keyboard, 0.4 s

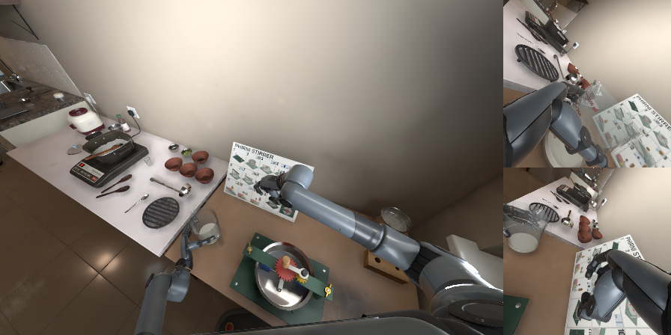R 62 595 405, -1 100 0, -70 -1 72, 15, tips 17 25 107, 26 69 109, 6 44 75, -13 40 67. L -210 713 319, 68 4 73, 73 -2 -68, 96, tips 17 15 121, 30 -113 119, 6 -110 124, -18 -105 122. Base. Head -4 46. Camera 803, 0 72 69, 100 0 0

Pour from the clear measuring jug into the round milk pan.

L> f7 w1 x1 index 0 0 -1
